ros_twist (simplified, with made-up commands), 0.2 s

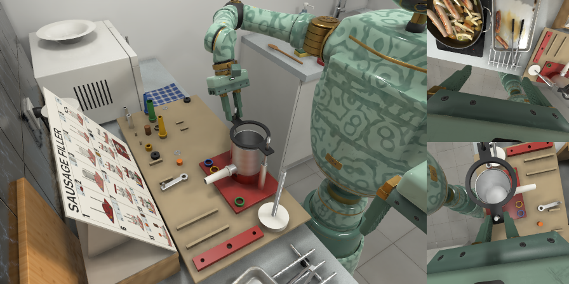R 375 -210 244, 2 42 -91, 100 3 3, 25. L 476 324 412, 0 0 -100, 0 -100 0, 110. Base. Camera 741 336 730, -35 -65 -67, -88 48 -1

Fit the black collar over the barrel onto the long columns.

right_twist: {linear: {x: 0.001, y: -0.002, z: -0.024}, angular: {x: 0.00, y: 0.00, z: 0.00}}
right_gripper: {position: 0.001}
left_twist: {linear: {x: 0.000, y: 0.000, z: 0.000}, angular: {x: 0.00, y: 0.00, z: 0.00}}
left_gripper: {position: 0.110}
cmd_vel: {linear: {x: 0.000, y: 0.000}, angular: {z: 0.00}}
